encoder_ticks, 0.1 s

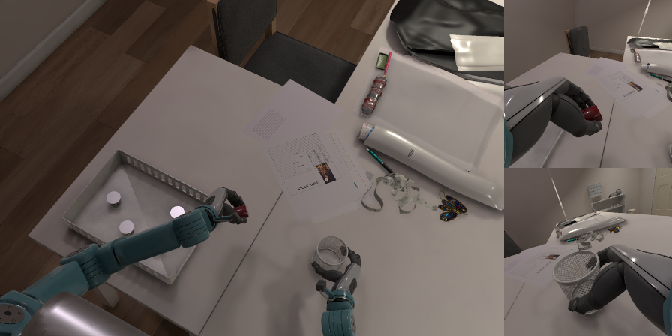R joints 36 36 -37 88 17 -31 97, 654 -208 51, 46 68 -57, 83 -56 0, 74, tips 15 2 124, 21 90 125, 4 92 125. L joints 51 11 -43 101 4 -87 101, 617 48 139, 36 -52 -78, -75 -65 9, 29, tips 15 -22 124, 21 -66 126, 4 -67 125. Torso joints 238. Camera 108 -198 1303, 47 21 -86, 48 -88 5
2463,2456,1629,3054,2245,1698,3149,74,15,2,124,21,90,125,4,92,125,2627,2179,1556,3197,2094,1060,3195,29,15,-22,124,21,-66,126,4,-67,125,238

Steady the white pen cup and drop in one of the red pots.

2463,2457,1629,3055,2245,1698,3149,59,16,13,125,21,84,126,4,89,125,2658,2141,1515,3125,2108,1163,3209,14,16,-34,122,21,-57,124,4,-64,124,238
